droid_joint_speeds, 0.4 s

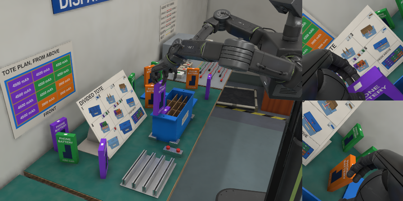R joints 109 43 -124 108 57 -62 92, 563 -199 223, 0 0 -100, 97 -25 -1, 36, tips 12 15 105, 20 63 105, 5 63 105, -8 34 56, -17 33 50. L joints 117 34 -117 99 81 -49 51, 587 92 323, 1 0 -100, -94 33 -1, 17, tips 13 -24 104, 20 -53 105, 6 -53 105, -8 -34 48, -17 -32 45. Torso joints 788. Base. Camera 462 1233 839, 12 -87 -47, -99 -15 2

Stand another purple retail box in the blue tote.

[0.00, 0.00, 0.00, 0.00, 0.00, 0.00, 0.00, 0.55, 0.000, 0.000, 0.000, 0.000, 0.000, 0.000, 0.000, 0.000, 0.000, 0.000, 0.000, 0.000, 0.000, 0.000, 0.000, 0.12, -0.07, -0.02, 0.56, -0.33, -0.24, 0.83, 0.98, 0.000, 0.000, 0.000, 0.000, 0.000, 0.000, 0.000, 0.000, 0.000, 0.000, 0.000, 0.000, 0.000, 0.000, 0.000, -0.001, 0.000, 0.000, 0.000]
